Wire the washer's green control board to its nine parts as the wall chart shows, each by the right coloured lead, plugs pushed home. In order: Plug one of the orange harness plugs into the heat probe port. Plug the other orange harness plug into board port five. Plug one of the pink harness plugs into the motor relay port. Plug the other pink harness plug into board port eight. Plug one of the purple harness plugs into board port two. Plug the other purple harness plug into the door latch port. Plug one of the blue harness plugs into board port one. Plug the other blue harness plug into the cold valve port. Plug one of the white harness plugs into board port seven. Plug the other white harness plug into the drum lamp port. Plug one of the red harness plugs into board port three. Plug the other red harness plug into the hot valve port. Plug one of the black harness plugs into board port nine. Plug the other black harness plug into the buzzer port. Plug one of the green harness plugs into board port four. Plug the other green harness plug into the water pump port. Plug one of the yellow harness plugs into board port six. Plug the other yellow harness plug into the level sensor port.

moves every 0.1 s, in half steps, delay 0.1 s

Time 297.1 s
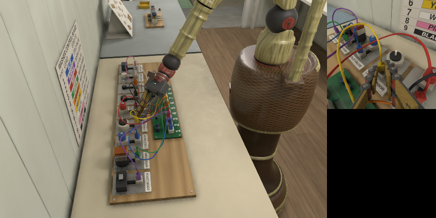C538 R476685478450556434420501561016e569560534

R506508500
R504502500
R504498500
hold
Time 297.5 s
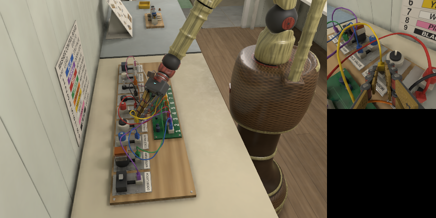C538 R476685478450557435421501561016e569560534

hold
R504494502
R504494502500500500500
hold
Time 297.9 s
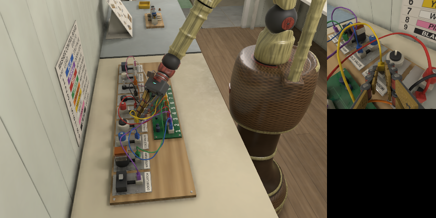C538 R476685478451558435421501561016e569559534

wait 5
R504496502500500500511
hold
hold
hold
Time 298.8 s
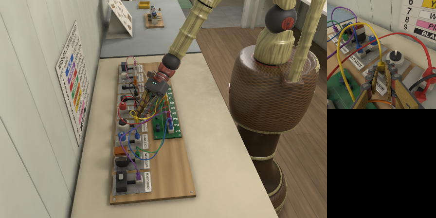C538 R476685478450558435421500561016e570559534

hold
hold
hold
hold
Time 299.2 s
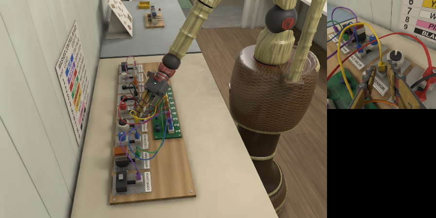C538 R476685478451558435421501561027e570559534

R510486510500500500527
R517474521
R525450531
R533426539500500498500
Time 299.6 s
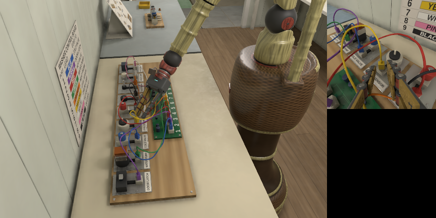C538 R478681481451558435421501561029e571556535

R541406547500502496500
R548398553502504496500
R556402562504504494500
R562414566506504492500
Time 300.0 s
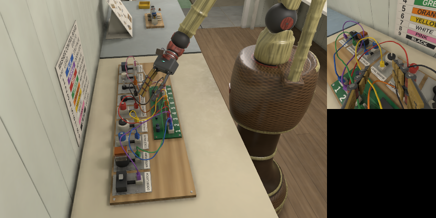C538 R487662491450559437422501563054e584541540

R572434576506506490500
R580452582508506490500
R583470588508506490500
R583482594508508488500
